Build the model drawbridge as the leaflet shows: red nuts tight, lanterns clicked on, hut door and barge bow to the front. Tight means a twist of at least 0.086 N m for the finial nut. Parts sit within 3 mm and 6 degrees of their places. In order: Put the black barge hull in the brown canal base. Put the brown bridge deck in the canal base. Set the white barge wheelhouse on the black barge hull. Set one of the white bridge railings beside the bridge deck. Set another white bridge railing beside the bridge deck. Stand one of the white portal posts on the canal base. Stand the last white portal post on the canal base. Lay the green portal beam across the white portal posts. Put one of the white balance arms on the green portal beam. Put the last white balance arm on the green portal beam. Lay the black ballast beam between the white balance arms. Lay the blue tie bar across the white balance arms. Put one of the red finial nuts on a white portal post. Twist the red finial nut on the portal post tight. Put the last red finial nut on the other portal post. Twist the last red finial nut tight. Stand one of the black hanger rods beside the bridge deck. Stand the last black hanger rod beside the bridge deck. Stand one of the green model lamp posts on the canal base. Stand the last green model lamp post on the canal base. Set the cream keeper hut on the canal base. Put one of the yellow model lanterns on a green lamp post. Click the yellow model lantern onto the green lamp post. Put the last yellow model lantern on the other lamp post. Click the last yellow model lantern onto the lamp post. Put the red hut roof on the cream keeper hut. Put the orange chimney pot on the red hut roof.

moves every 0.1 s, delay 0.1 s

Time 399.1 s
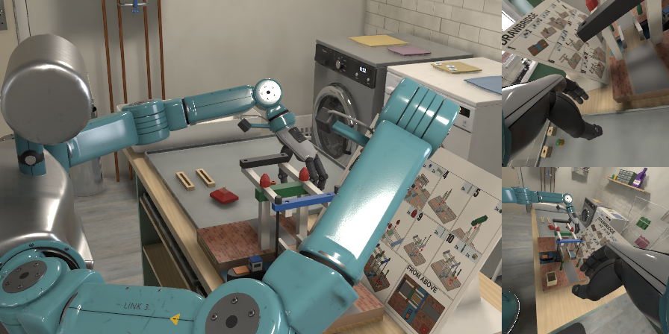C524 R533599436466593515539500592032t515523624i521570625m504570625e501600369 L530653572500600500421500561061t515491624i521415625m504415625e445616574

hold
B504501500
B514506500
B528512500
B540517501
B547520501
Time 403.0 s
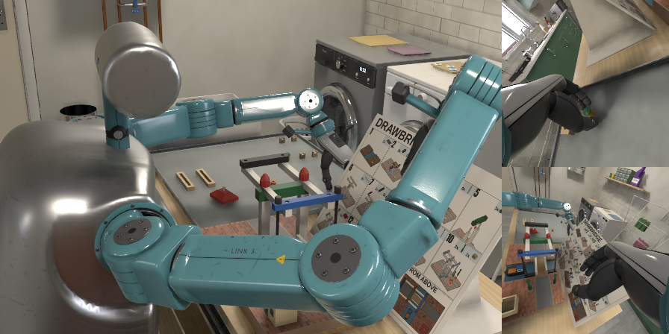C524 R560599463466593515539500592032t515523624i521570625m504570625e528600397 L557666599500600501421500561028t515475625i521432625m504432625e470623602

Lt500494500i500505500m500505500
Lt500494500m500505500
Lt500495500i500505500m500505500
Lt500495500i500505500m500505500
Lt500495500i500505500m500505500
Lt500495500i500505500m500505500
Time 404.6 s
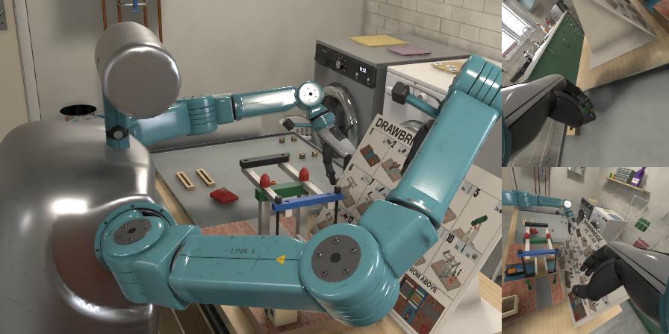C524 R560599463466593515539500592032t515523624i521570625m504570625e528600397 L557661599500600501421500561007t515464624i522443625m504441626e470620602

hold
hold
hold
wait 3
L500501499
hold
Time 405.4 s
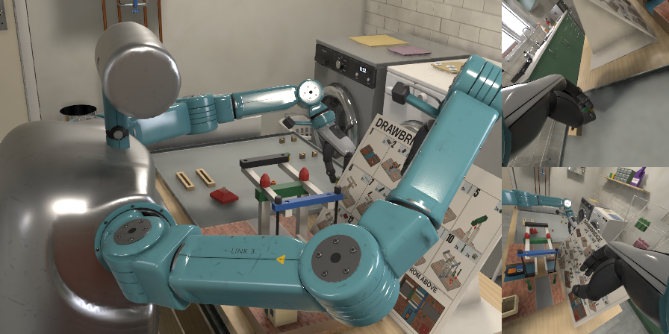C524 R560599463466593515539500592032t515523624i521570625m504570625e528600397 L557661599500600501421500561007t515464624i522443625m504441626e470620602

hold
hold
L499488499
L498476497500501500500
L495470490500502500500
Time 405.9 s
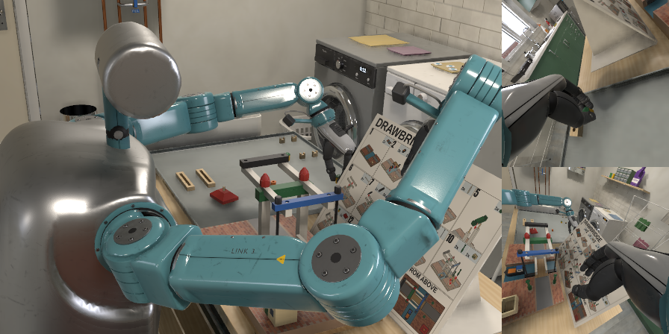C524 R560599464466593515539500592032t515523624i521570625m504570625e528600397 L557657598500600501421500561007t515464624i522443625m504441626e470619602

L492470481500503501500e492483505
L487473471501504500500e490486509
L483476460501506500500t501488496m500507496e487491509
L481478456501507500500t501487496i499506498
L481480455500507500500t501485495i499507498m500508496
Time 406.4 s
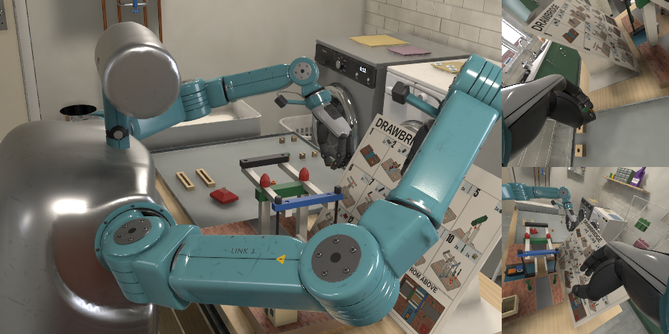C524 R560599464466593515539500592032t515523624i521570625m504570625e528600397 L550643583500600502426499567007t515464624i522443625m504441625e466612606

L481480454500506500500
L482480454500506501500i499508497
L484479453501507501500
L487479452501508500500e509486491
L491479452500507500500e513484487
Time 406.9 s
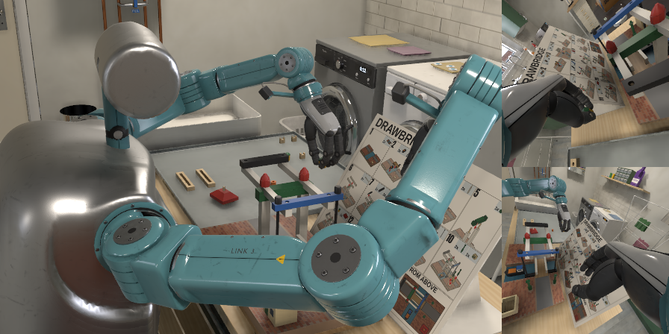C524 R560599463466593515539500592032t515523624i521570625m504570625e528600397 L540632558501600504435497576006t516463624i521444625m503442625e465608606

L493480452500507500500t500487495i499505498m501507497e516483483
L496480451501507500500t500490497i500504499m501506498
L499479451501507500500
L503479451500507500500
L506480451500507500500i499505498
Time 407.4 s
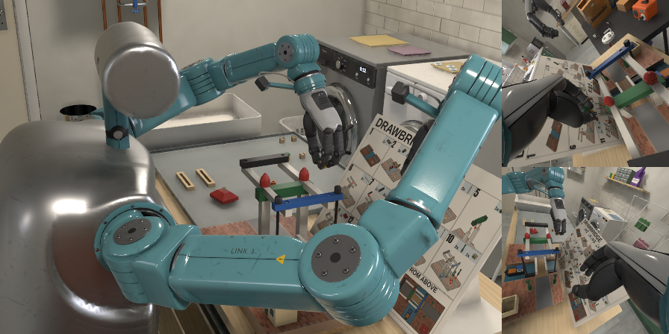C524 R560599463466593515539500592032t515523624i521570625m504570625e528600397 L537620532501600506446496584007t516464624i522443625m504441625e474599595

L508480451501507500500
L509480452501507500500e519481457
L510481451501507500500t500488496m501507497e517482454
L510484452501506499500t500486495i499506498e513485452
L509496456501506499500t500485494i499507497m500508496e509489458
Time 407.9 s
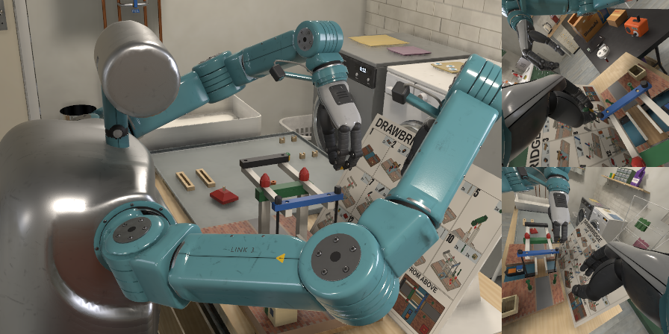C524 R560599464466593515539500592032t515523624i521570625m504570625e528599397 L541609505502600508457494590007t515464624i521444625m504441625e485590572

L509510463500505499500m500508496e505493469
L506521475500503499500t500485495e502495484
L503531486500502500500e500501498
L501536495e502509508
L501538500e503513512
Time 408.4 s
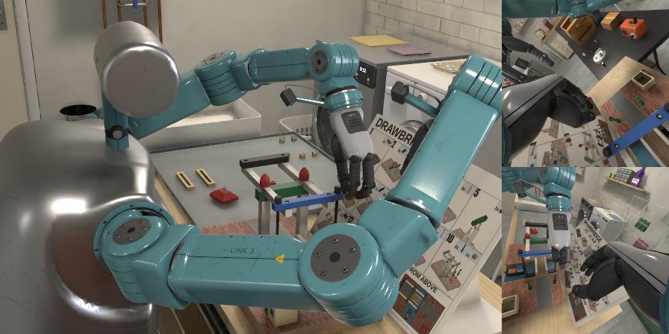C524 R560599463466593515539500592032t515523624i521570625m504570625e528599397 L544619490503600509464493593006t515463624i521444625m503442625e488586558

L500537500e503515512
L499534500e503515510
L500527500e505517506
L500518500
L500513500
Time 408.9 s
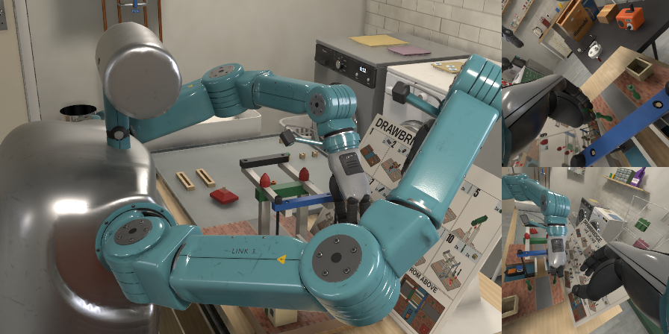C524 R560599464466593515539500592032t515523624i521570625m504570625e528600397 L544636490503600508464493593006t515463624i521444625m503442625e490594563

L501509501
hold
L499501500
hold
hold
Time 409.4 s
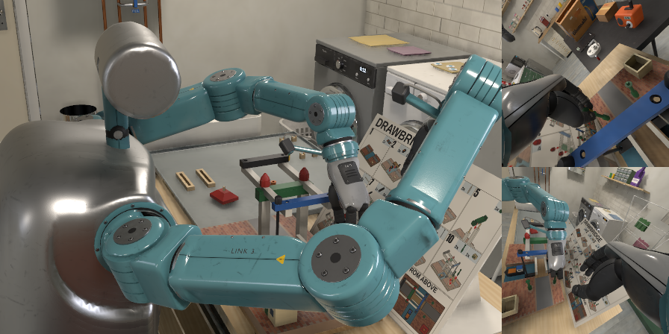C524 R560599463466593515539500592032t515523624i521570625m504570625e528600397 L544640490503600508464493593006t515463624i521444625m503442625e490597564

hold
L500501499501500499500
L500502499t499485495i500506498m501508496
L500504499501500499500
L500506500
L500505500
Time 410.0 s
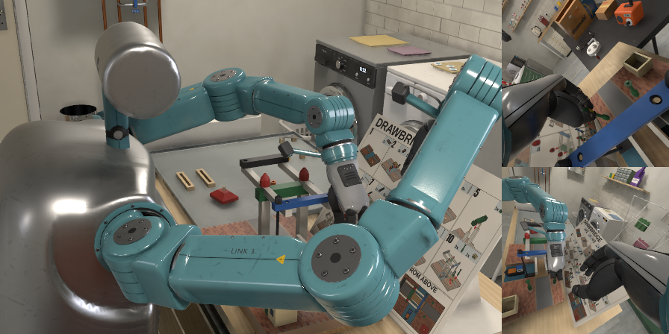C524 R560599463466593515539500592032t515523624i521570625m504570625e528600397 L544641490504599509464493593006t515463624i522444625m504441625e490597564

L500504500
L500505500
L500506501
L500505501
hold
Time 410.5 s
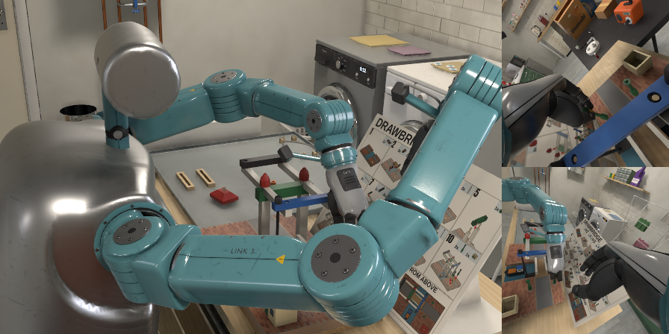C524 R560599463466593515539500592032t515523624i521570625m504570625e528600397 L544643490504599510464493593006t515463624i522444625m504441625e491597564

hold
hold
hold
Lt500492497i500503499m501505498
Lt500501500i500500501m500501500
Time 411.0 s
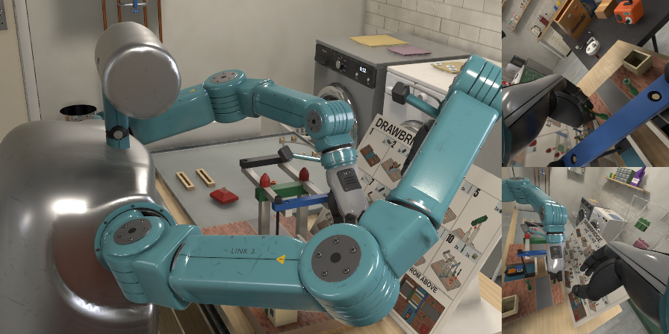C524 R560599463466593515539500592032t515523624i521570625m504570625e528600397 L544643490504599509464493593006t515463624i522444625m504441625e491598564

Li500499500m500499500
Lt500501500i500498500m500498500
Lt500501500i500497500m500498500
Lt500502500i500497500m500497500
Lt500507500i500492500m500493500
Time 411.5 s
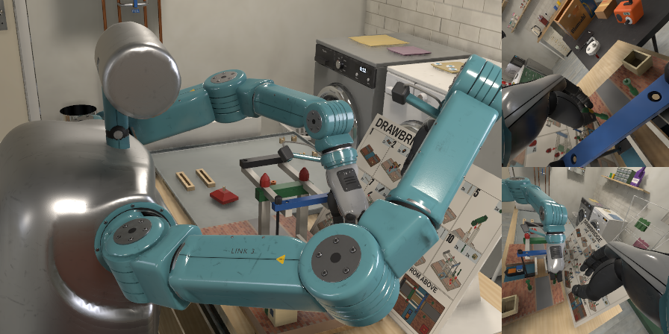C524 R560599463466593515539500592032t515523624i521570625m504570625e528600397 L544643490504599509464493593011t515466625i522442625m504438625e491598564

Lm500494500
Li499495500m500498500
hold
L501497500499500501500
L501491501496500502500
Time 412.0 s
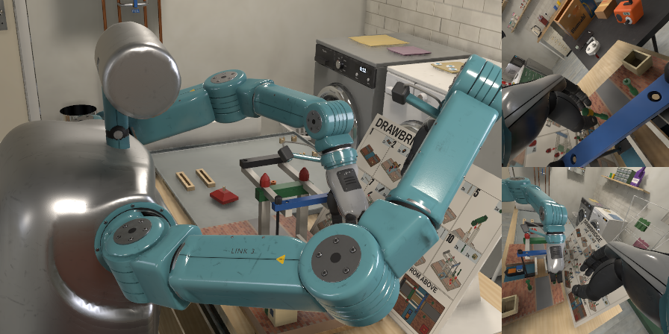C524 R560599463466593515539500592032t515523624i521570625m504570625e528600397 L544643490504599509464493593024t515472625i521434625m504434625e491598564

L501488502494500502500
L502487503494500502500
L501490502495500502500
L501495501
hold
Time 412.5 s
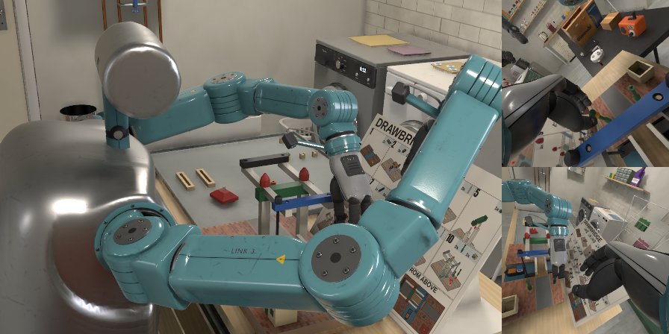C524 R560599463466593515539500592032t515523624i521570625m504570625e528600397 L544637490500600500464500593024t515473625i521434625m504434625e490599566

hold
Lt501494500i500503500m500505500
hold
Lt500494500i500504501m500505500
Lt500495500i500504501m500505500
Lt500495500i500505500m500505500
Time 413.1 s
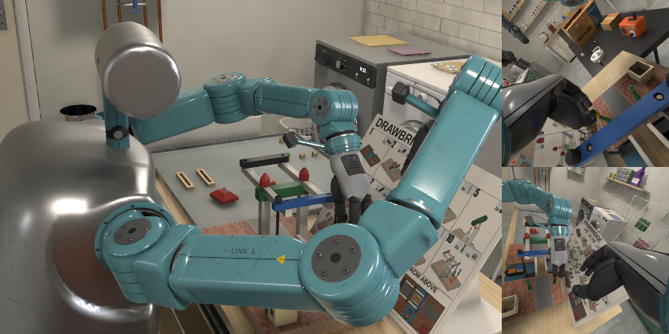C524 R560599463466593515539500592032t515523624i521570625m504570625e528600397 L545637490500600500464500593014t515467625i521437625m504439625e490599566

Lt500495500i500507500m500505500
Lt500495500i500507500m500505500
Lt500495500i500506500m500505500
L500501500t500498500i500504499m500501500
L500503499t500494498i500506498m501503499
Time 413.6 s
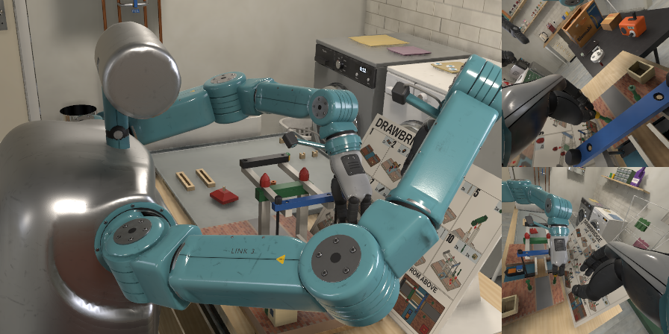C524 R560599463466593515539500592032t515523624i521570625m504570625e528600397 L545637490500600500464500593000t515460625i521446626m504446626e490599566

L500505499t501489496i500509497m501504498
L500506500t502484494i499511496m501506498
L500506500t501487495i499509496m500504498
L500508500i499509496
L500510500t501492497i499506498m500501500
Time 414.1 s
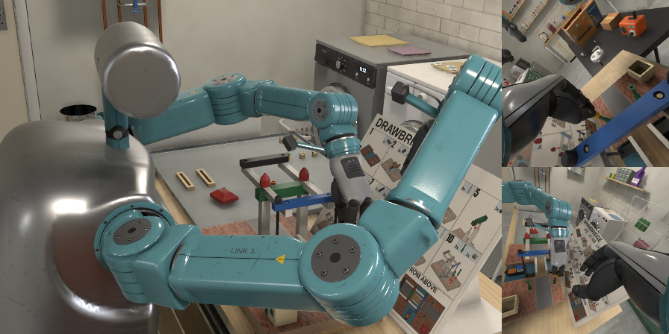C524 R560599463466593515539500592032t515523624i521570625m504570625e528600397 L545638490500600500464500593000t515457624i521449625m505450624e491600566

L500513501t501495498i499505498
L500513501
Li499505498
L500511501m500499500
L500507501
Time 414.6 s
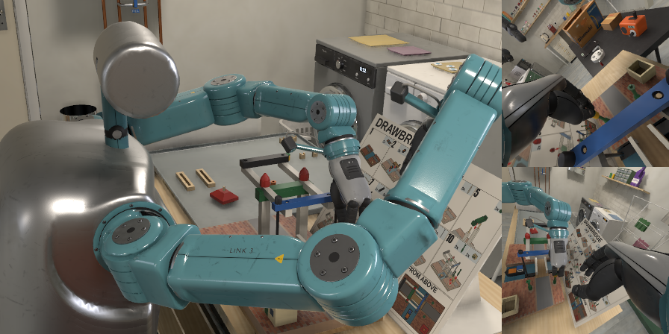C524 R560599464466593515539500592032t515523624i521570625m504570625e528600397 L544639490501600499464501593000t515457624i521448625m504451624e491600566

L500504501e500497499
L501500501
L500498501t501497499i500504499m500499501
L500495500t500504500i500497499m500493501
L500495500t500512501i500492500m500492501
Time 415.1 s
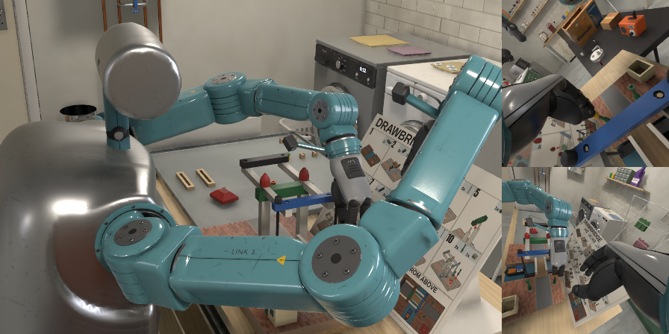C524 R560599463466593515539500592032t515523624i521570625m504570625e528600397 L545638490500600500464500593000t515457624i521448626m504449624e491599566

Lt500514501i500486500m500487501
L500503500m500490501
L500508500
L500512501
L500513500
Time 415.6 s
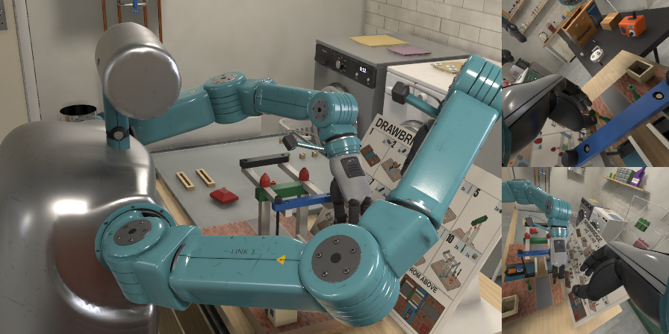C524 R560599463466593515539500592032t515523624i521570625m504570625e528600397 L544639490500600500464500593022t515472625i521435626m504435626e491599566

L500511500
hold
hold
Lt500496500i500503500m500504500
Lt500493500i500506500m500506500
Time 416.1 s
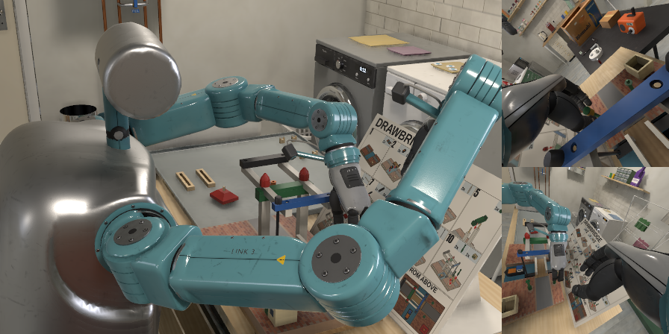C524 R560599463466593515539500592032t515523624i521570625m504570625e528600397 L544643490500600500464500593023t515472625i521434626m504434626e491602567

Lm500506500
Lt500494500i500506500m500506500
Lt500495500i500506500m500506500
Lt500498499i500502499m500501499
Lt501492497i499504498m500502498
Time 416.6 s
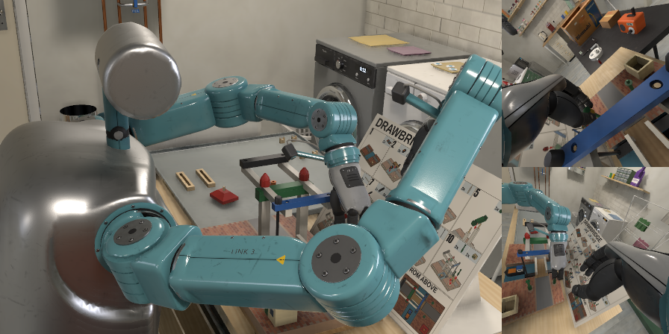C524 R560599463466593515539500592032t515523624i521570625m504570625e528600397 L544643490500600500464500593010t515466625i522441626m504442626e491601567

Lt502486495i499507497m500503498
Lt502483494i499510496m500505497
L500498500t501485495
L500496500t500488496i499509497m500505498
L500496500t500490497i499507498m500504499
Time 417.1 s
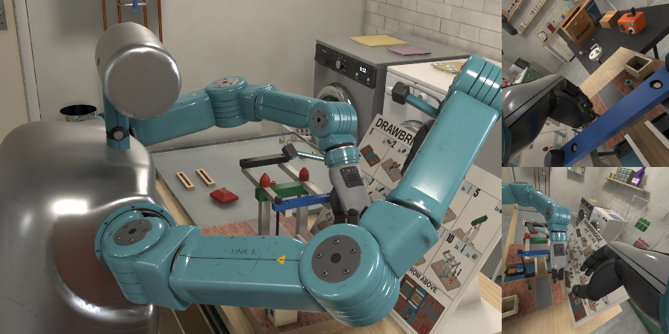C524 R560599463466593515539500592032t515523624i521570625m504570625e528600397 L544643490500600500464500593007t516463624i521442625m504442625e491601567

hold
hold
hold
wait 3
L500503500
L500505500t500492498i500505498m501503499
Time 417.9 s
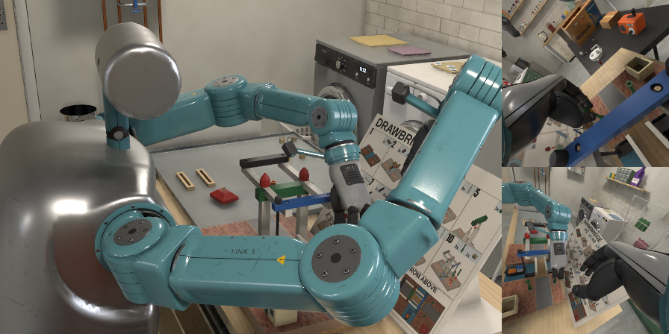C524 R560599463466593515539500592032t515523624i521570625m504570625e528600397 L544642490500600500464500593007t515464624i521442625m503442625e491601567

Lt500497499i500502499m500501499
Lt500501500i500499500m500499500
Lt500501500i500499500m500499500
Lt500501500i500498500m500498500
Lt500502500i500498500m500497500
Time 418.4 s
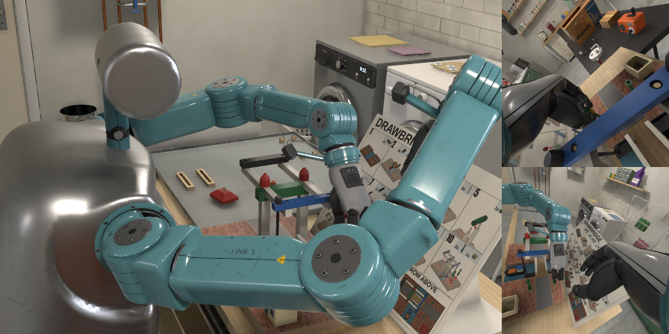C524 R560599463466593515539500592032t515523624i521570625m504570625e528600397 L544643490500600500464500593011t515466625i521440625m504441625e491602567

Lt500505500i500495500m500494500
Li500495500
Li500497500
hold
L500498500t500502500i500499500m501498500
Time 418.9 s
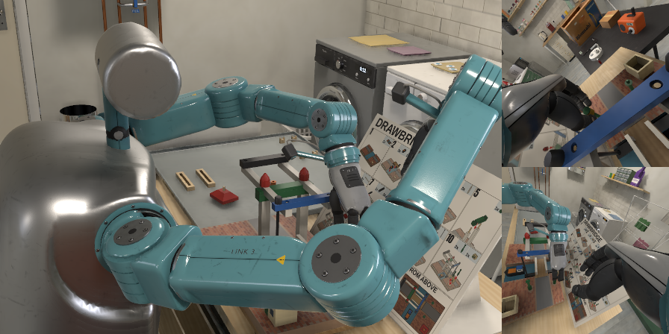C524 R560599463466593515539500592032t515523624i521570625m504570625e528600397 L544643490500600500464500593021t515471625i521435625m503435625e491602567

L500489500t500503500i500497500m501497500
L500477500t500503500
L500464500m500499500e496479493
L500455500
Re501500500 L499450501500499500500e493472488
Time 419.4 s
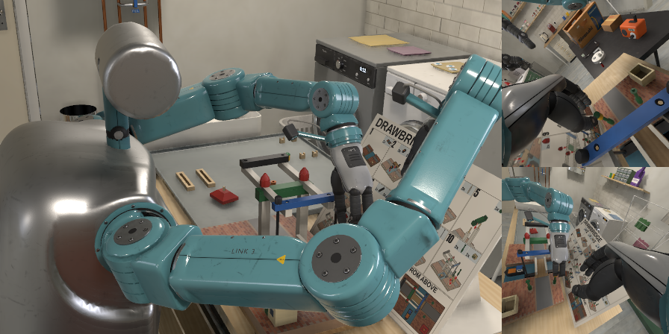C524 R560599464466593515539500592032t515523624i521570625m504570625e528600397 L545631491500600500464500593027t515474624i521432625m504432625e490597565

L499450505500497501500t500501500e490471490
L498457519500493500500e488473503
L497469532500488500500e484480520
L496486543500484500500e480487535
L495502547500483500500e479495542
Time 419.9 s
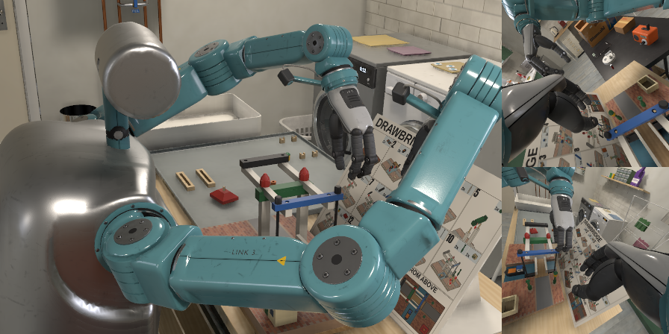C524 R560599464466593515539500592032t515523624i521570625m504570625e528600397 L544609500500600500451500587028t515474624i521432625m504432625e484583566

L494511549500482500500e477497542
L494514549500482500500
L495514549500482500500
L495514549500482501500
L495514549500482501500e474500527
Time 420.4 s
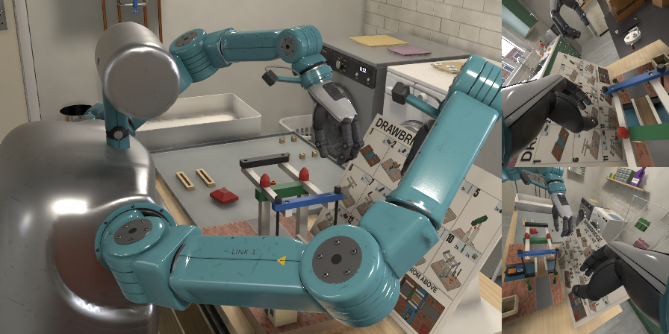C524 R560599464466593515539500592032t515523624i521570625m504570625e528600397 L541615527500600500425500566028t515474624i521432625m504432625e472582588

L495513548501482500500
L494513548501481500500
L494514549500481500500
L495514549500482500500
L495513548500482500500e478504515
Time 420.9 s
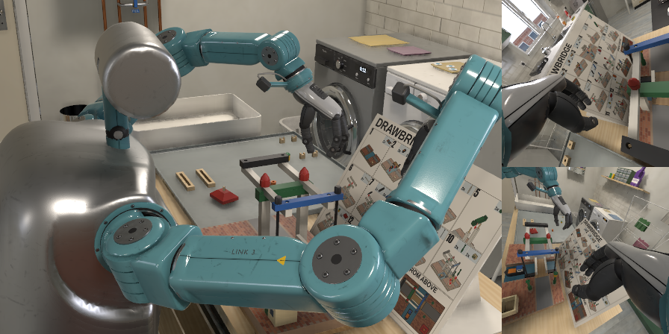C524 R560599463466593515539500592032t515523624i521570625m504570625e528600397 L539623554500600500407501536028t515474624i521432625m504432625e458584602

L495513548501482501500e478503513
L495513549501482500500e480507513
L495514549500482500500e480507512
L495514549500482500500
L495513548501482500500
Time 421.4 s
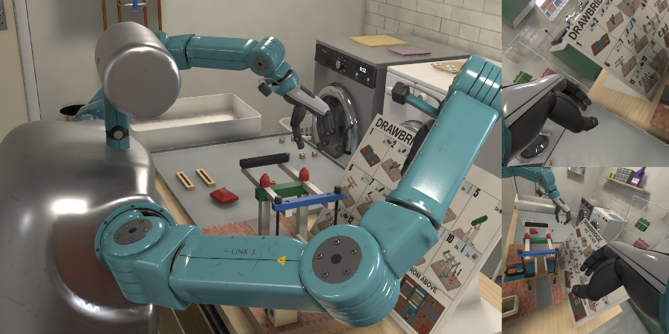C524 R560599464466593515539500592032t515523624i521570625m504570625e528600397 L536630581500600499400500502028t515474624i521432625m504432625e446587610

L494514548501481500500
L495514549500481500500
L495514549500482500500e491506505
L495514548501482500500e493503503
L495513548501482500500
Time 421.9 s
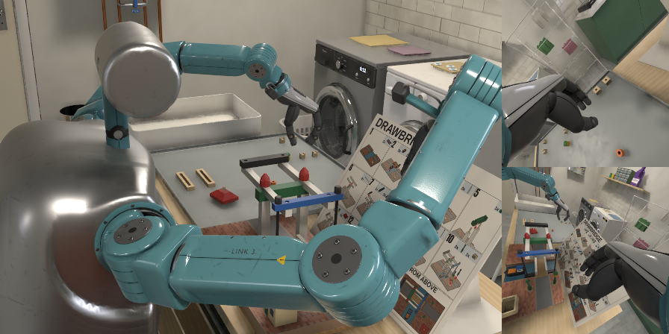C524 R560599464466593515539500592032t515523624i521570625m504570625e528600397 L534638608500600499405500468028t515474624i521432625m504432625e439592615

L495514549500482500500
L494514549500482500500
L494514548501481500500
L495513548501481500500e506505500
L495514548501482500500e509504499
